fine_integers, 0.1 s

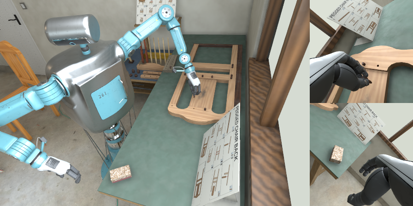R 291 -401 167, 0 0 -100, 91 42 0, 64, tips 15 7 124, 21 86 125, 5 86 125. L 405 418 103, 0 1 -100, -94 34 0, 3, tips 16 -38 125, 24 -56 125, 6 -57 125. Base. Camera 910 -436 896, -54 53 -65, 77 63 -13
29123,-40125,16675,-16861,-26454,26,6437,1527,676,12376,2113,8626,12512,462,8600,12482,40462,41786,10340,-17957,25731,120,327,1577,-3845,12454,2376,-5616,12542,643,-5728,12527,0,0,0

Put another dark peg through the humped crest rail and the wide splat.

29129,-40131,16665,-16856,-26454,2,6444,1467,674,12357,2109,8656,12502,465,8663,12480,42947,37334,9840,-17928,25731,49,0,1595,-5368,11924,2200,-4896,12275,571,-4946,12161,4,-8,-3
